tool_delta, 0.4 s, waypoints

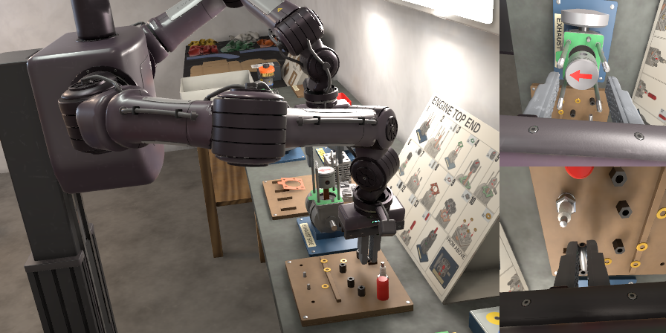R 165 587 939, -4 97 22, -98 0 -18, 8. L 113 455 1124, 0 100 0, 100 0 9, 51. Base. Camera 630, -4 38 93, 99 11 0

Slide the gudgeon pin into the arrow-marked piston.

R430518450502500505492 L553515458500500500520 B500500500
